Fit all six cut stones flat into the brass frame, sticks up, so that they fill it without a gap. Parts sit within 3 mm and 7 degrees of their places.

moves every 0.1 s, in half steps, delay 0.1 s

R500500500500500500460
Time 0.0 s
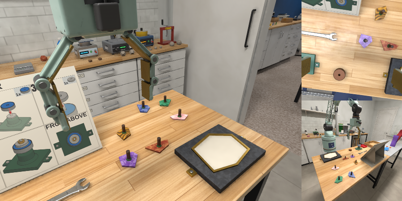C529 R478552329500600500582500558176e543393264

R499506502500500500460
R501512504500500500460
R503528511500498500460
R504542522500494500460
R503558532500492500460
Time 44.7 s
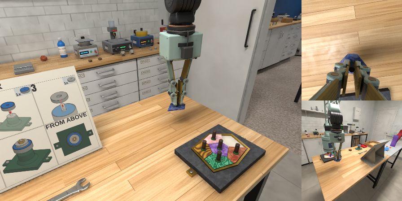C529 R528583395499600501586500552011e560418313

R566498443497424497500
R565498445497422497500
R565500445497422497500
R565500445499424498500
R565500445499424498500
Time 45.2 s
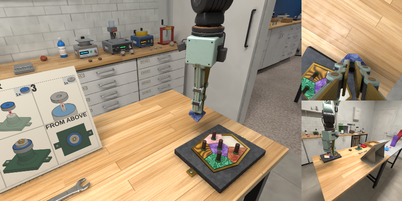C529 R544583382499600501538499592011e569409306

R565498447497424497500
R565502447497426497500
R565508447497424497500
R557518451499432498500
R543530461499448498500
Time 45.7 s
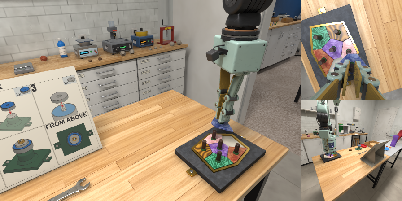C529 R562584367499600501465499594011e578403300

R526534477497470497500
R513530491497486497500
R502520499
hold
hold
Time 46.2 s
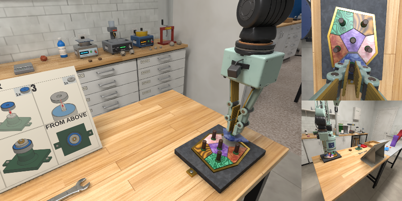C529 R565591364500600499452501588011e578406304

hold
hold
R500508500
R500514500
R500520500
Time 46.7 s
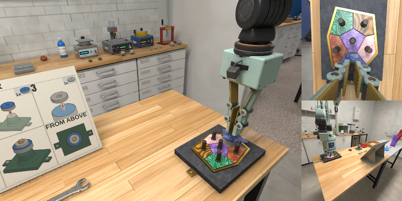C529 R565592364500600499452501588011e578406305

R500520500
R500518500502500501500
R500516500
R500510500
R500508500500500500513
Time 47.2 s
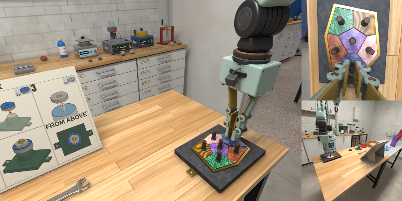C529 R565597364500600500452500588011e578409308

hold
hold
hold
hold
hold
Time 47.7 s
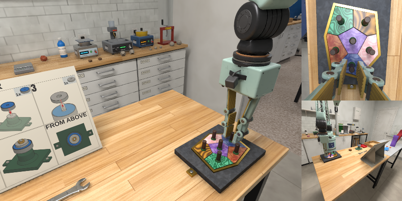C529 R565597364500600500452500588024e578409308

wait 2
R500486500
R500470500500500500525
R499444498
R492426493
R472406481
R454398467
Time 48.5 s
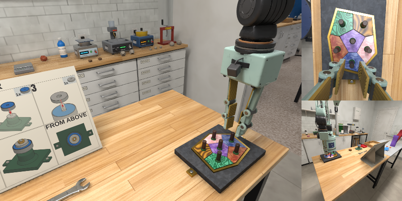C529 R564584363500600500452500588047e579400296

R440402458
R438414456
R454438467
R472458481
R489482495
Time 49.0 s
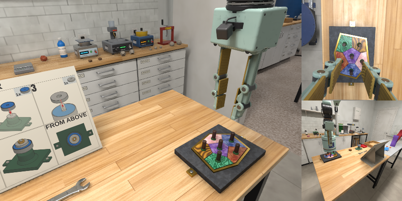C529 R551562353501600502452499588049e576390277

R496494499
hold
hold
hold
hold
